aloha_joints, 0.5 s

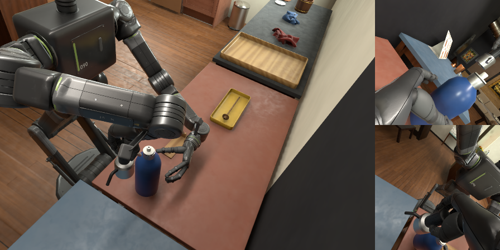R joints 125 31 -130 70 144 -115 -146, 433 -271 367, 0 0 -100, -100 8 0, 23, tips 15 27 125, 21 67 126, 4 63 125, -13 59 121, -28 60 110. L joints 41 4 -38 50 115 -67 -9, 469 -102 138, -64 -77 -9, -77 64 0, 96, tips 15 12 123, 21 -102 125, 4 -106 126, -13 -106 121, -28 -103 103. Torso joints 353. Base. Camera 691 -581 918, -22 65 -72, 87 47 15
[0.716, 0.071, -0.656, 0.873, 2.001, -1.173, -0.150, 1.00, 0.015, 0.012, 0.123, 0.021, -0.102, 0.125, 0.004, -0.106, 0.126, -0.013, -0.106, 0.121, -0.028, -0.103, 0.103, 2.184, 0.545, -2.271, 1.214, 2.516, -2.008, -2.555, 0.24, 0.015, 0.027, 0.125, 0.021, 0.067, 0.126, 0.004, 0.063, 0.125, -0.013, 0.059, 0.121, -0.028, 0.060, 0.110, 0.353, 0.000, 0.000, 0.000]

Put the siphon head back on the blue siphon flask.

[0.633, 0.050, -0.706, 1.031, 1.945, -1.053, -0.078, 1.00, 0.015, 0.012, 0.123, 0.021, -0.105, 0.124, 0.004, -0.106, 0.126, -0.013, -0.106, 0.122, -0.028, -0.104, 0.103, 2.193, 0.264, -2.225, 1.249, 2.463, -2.014, -2.861, 0.08, 0.015, 0.039, 0.121, 0.020, 0.058, 0.123, 0.004, 0.061, 0.125, -0.013, 0.059, 0.121, -0.028, 0.060, 0.110, 0.354, 0.000, 0.000, 0.000]
